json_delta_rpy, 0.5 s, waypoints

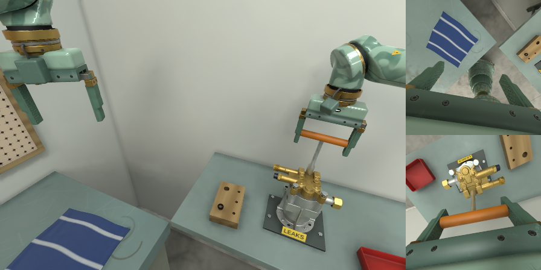R 522 -361 1123, -1 0 -100, 61 79 0, 104. L 517 221 1239, 0 0 -100, 0 -100 0, 110. Base. Camera 150 -10 1410, 84 -9 -54, -11 -99 0

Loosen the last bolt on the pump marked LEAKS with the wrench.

{"right": {"position": {"x": -0.3, "y": -0.2, "z": 5.0}, "rotation": {"roll": -0.3, "pitch": -0.2, "yaw": -51.0}, "grip": 0.85}, "left": {"position": {"x": -0.8, "y": -0.1, "z": 0.5}, "rotation": {"roll": 0.0, "pitch": -0.2, "yaw": 0.0}}, "base": {"forward": 0.3, "left": 0.2, "turn_left": 0.0}}
